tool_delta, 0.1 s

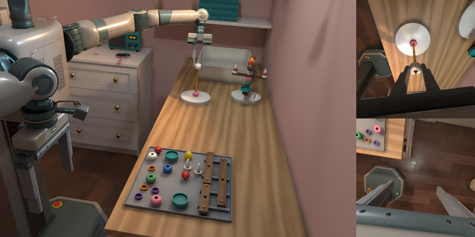R -263 471 533, 0 100 0, -16 0 -99, 128. L 133 496 1553, -1 91 -42, 100 0 -3, 35. Base. Camera 698, 2 47 88, 100 -5 0

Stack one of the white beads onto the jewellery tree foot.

R500500500 L524500553500500500485 B500500500
